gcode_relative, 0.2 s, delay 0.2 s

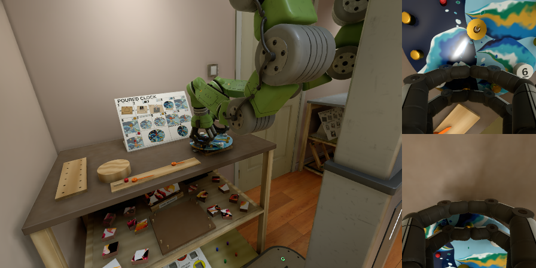R 515 -8 877, 11 -9 -99, -81 -59 -3, 0, tips 18 -6 127, 18 5 127, -18 8 121, -18 -5 120. L 429 144 886, 10 -12 -99, -81 -59 -1, 0, tips 19 7 130, 18 -6 130, -18 -7 128, -18 5 128. Base. Camera -230 537 1211, 81 -47 -34, -51 -86 -5

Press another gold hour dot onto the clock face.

T1 G91 G1 X2.7 Y1.7 Z16.4 A0.0 B0.0 C0.0 S14.6
T1 M100 (thumb) 0.0 -5.8 2.6
T1 M100 (index) 0.0 8.5 3.5
T1 M100 (middle) 0.0 6.1 3.0
T1 M100 (ring) 0.0 -9.5 6.1
T2 G91 G1 X1.6 Y0.0 Z4.8
T2 M100 (thumb) 0.0 4.7 0.5
T2 M100 (index) 0.0 -4.4 0.9
T2 M100 (middle) 0.0 -3.6 0.6
T2 M100 (ring) 0.0 3.0 1.1
